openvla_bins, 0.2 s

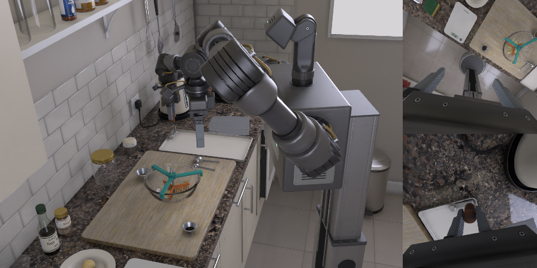R -141 -88 2186, 5 87 48, 33 -47 82, 26. L -5 -5 1256, 5 88 48, -4 -48 88, 110. Base. Camera 1063, -5 -88 -48

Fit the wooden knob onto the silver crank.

128 128 128 128 128 128 1 128 128 128 128 128 128 255 128 128 128
